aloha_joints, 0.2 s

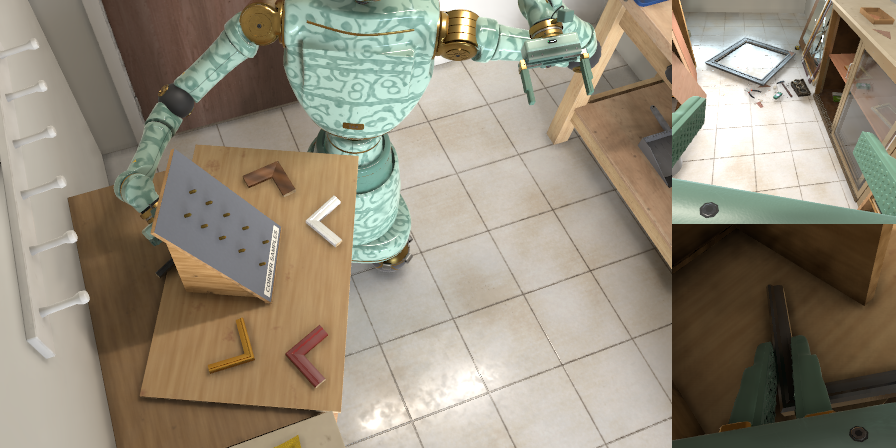R joints 37 47 -14 73 -107 82 -89, 585 -362 39, 46 68 -57, 83 -56 0, 13. L joints -10 78 86 144 -144 121 -4, 341 432 438, 91 24 -33, 20 -97 -15, 110. Torso joints 305. Base. Camera 1323 28 1502, -50 -3 -86, -9 100 2
[-0.173, 1.365, 1.502, 2.507, -2.514, 2.112, -0.077, 1.00, 0.648, 0.819, -0.249, 1.268, -1.862, 1.435, -1.558, 0.12, 0.305, 0.000, 0.000, 0.000]

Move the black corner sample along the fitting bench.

[-0.173, 1.364, 1.501, 2.509, -2.515, 2.111, -0.076, 1.00, 0.546, 0.892, -0.173, 1.350, -1.812, 1.454, -1.561, 0.00, 0.305, 0.000, 0.000, 0.000]
